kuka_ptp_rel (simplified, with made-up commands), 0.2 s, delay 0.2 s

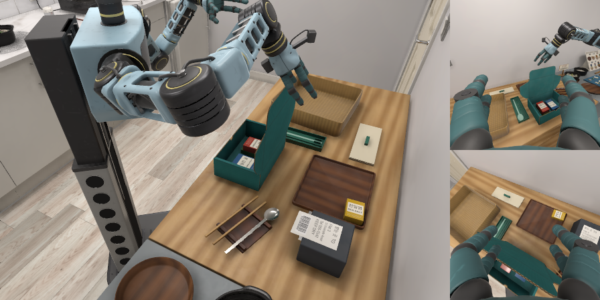R joints 121 59 -101 120 -102 79 -16, 522 -212 335, 60 -2 -80, -17 -98 -10, 85, tips 19 -50 131, 19 50 131, -19 50 131, -19 -50 131. L joints 8 36 31 127 -69 77 -123, 419 228 405, 46 -88 -7, -89 -46 -4, 112, tips 19 66 131, 19 -66 131, -19 -66 131, -19 66 131. Torso joints 752. Base. Camera 183 -888 730, 14 75 -65, 98 -19 0

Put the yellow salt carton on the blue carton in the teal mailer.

R: PTP_REL {A1 -3.27, A2 0.10, A3 -1.74, A4 -3.78, A5 -2.31, A6 -2.19, A7 -0.55}
R: GRIP(85.2)
